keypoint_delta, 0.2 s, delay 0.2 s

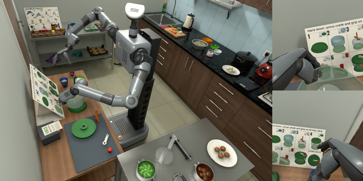R -515 838 1205, 10 87 -48, -98 -1 -21, 96, tips 17 -13 122, 29 106 123, 6 107 125, -18 107 121. L -419 927 880, -28 90 34, 77 0 64, 0, tips 16 -37 122, 24 -48 124, 6 -49 124, -12 -46 121. Base. Camera 1892, 8 66 75, 99 -12 0

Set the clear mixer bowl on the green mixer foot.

R500500500 L486529547510499505508499508t510456471i498527484m500516490r500504498 B500500500
